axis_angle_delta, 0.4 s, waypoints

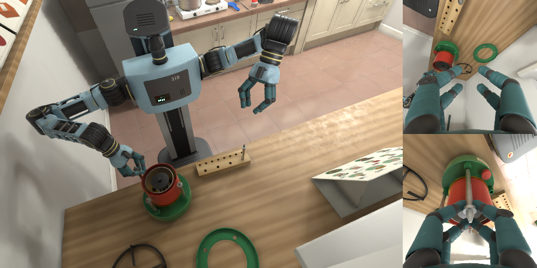R 403 -222 951, 25 36 -90, -78 63 4, 5, tips 18 -11 130, 19 10 131, -19 5 130, -19 -5 130. L 475 203 1182, 25 -43 -87, 87 49 0, 26, tips 19 22 131, 19 -21 131, -19 -21 131, -19 21 131. Base. Camera 880 -77 1650, -61 15 -78, 35 93 -9

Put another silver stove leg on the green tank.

right position: 0.0 0.1 -0.6; rotation: 0.99 -0.11 0.06 0.1; gripper: 0.0; thumb: 0.0 1.5 -0.8; index: -0.1 -2.6 -1.5; middle: 0.0 -2.1 -1.3; ring: 0.0 2.1 -1.3
left position: 0.0 0.0 0.0; rotation: -0.99 -0.17 0.04 0.1; thumb: 0.0 0.1 0.0; index: 0.0 0.0 0.0; middle: 0.0 0.0 0.0; ring: 0.0 0.0 0.0
base: 0.0 0.0 0.0
